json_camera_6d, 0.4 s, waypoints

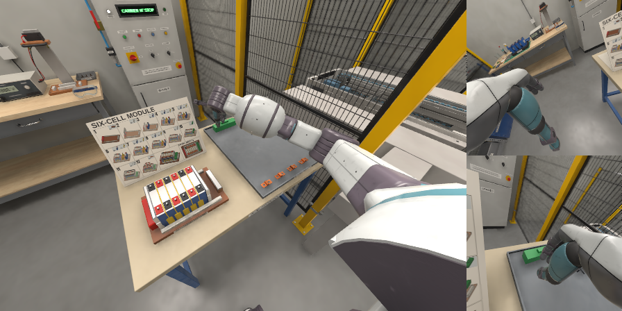R -76 -187 859, -13 57 81, 22 -79 58, 20, tips 22 38 153, 30 78 155, 6 79 155. L -626 205 202, 0 69 72, 74 48 -46, 119, tips 21 13 152, 30 -130 154, 6 -130 154. Base. Head -28 46. Camera 617, 0 -70 -72
{"right": {"position": [-0.076, -0.187, 0.859], "rotation": [-0.968, -0.250, 0.023, 0.217, -0.786, 0.579], "gripper": 0.020, "thumb": [0.022, 0.038, 0.153], "index": [0.030, 0.078, 0.155], "middle": [0.006, 0.079, 0.155]}, "left": {"position": [-0.626, 0.205, 0.202], "rotation": [0.669, -0.537, 0.514, 0.743, 0.484, -0.462], "gripper": 0.119, "thumb": [0.021, 0.013, 0.152], "index": [0.030, -0.130, 0.154], "middle": [0.006, -0.130, 0.154]}, "base": [0.000, 0.000, 0.000], "head": [-0.488, 0.802]}

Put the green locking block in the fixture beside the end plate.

{"right": {"position": [-0.065, -0.223, 0.921], "rotation": [-0.770, -0.568, 0.290, 0.628, -0.595, 0.502], "gripper": 0.021, "thumb": [0.022, 0.038, 0.153], "index": [0.030, 0.078, 0.155], "middle": [0.006, 0.079, 0.155]}, "left": {"position": [-0.627, 0.205, 0.202], "rotation": [0.669, -0.538, 0.512, 0.743, 0.484, -0.462], "gripper": 0.119, "thumb": [0.021, 0.013, 0.152], "index": [0.030, -0.130, 0.154], "middle": [0.006, -0.130, 0.154]}, "base": [0.000, 0.000, 0.000], "head": [-0.488, 0.802]}
